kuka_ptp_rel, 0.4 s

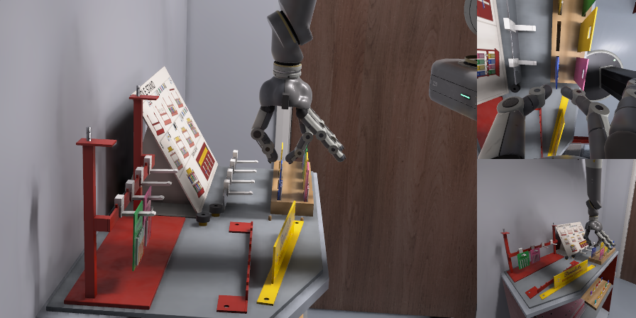R joints -3 45 -42 126 49 32 102, 401 -262 146, -2 -9 -100, -97 23 0, 16, tips 0 -21 176, 30 125 157, 0 18 178, -30 125 157. Torso joints 923. Base. Camera 775 1270 564, -17 -95 -27, -99 17 4

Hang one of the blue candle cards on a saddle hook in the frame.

PTP_REL {A1 1.58, A2 1.19, A3 1.75, A4 -0.54, A5 1.79, A6 -0.91, A7 -1.15}
